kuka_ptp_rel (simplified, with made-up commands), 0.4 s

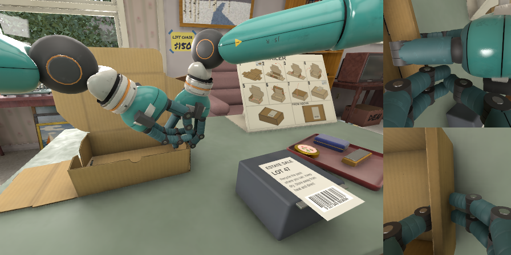R joints 87 49 -73 87 -100 63 -38, 572 -95 42, 17 24 -96, 10 -97 -22, 5, tips 0 -12 144, 12 10 145, -12 10 145. L joints 82 42 -71 99 -115 32 -18, 521 -99 98, 27 -74 -61, -22 -66 72, 0, tips 0 4 145, 12 -4 146, -12 -4 146. Torso joints 437. Base. Camera 193 -24 251, 89 -24 -39, -26 -97 0

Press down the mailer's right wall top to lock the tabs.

R: PTP_REL {A1 0.00, A2 0.00, A3 0.02, A4 -0.09, A5 0.05, A6 -0.01, A7 -0.10}
R: GRIP(0.0)
L: PTP_REL {A1 -1.45, A2 -0.30, A3 -0.54, A4 -0.96, A5 -0.52, A6 -1.29, A7 -1.15}
L: GRIP(0.2)
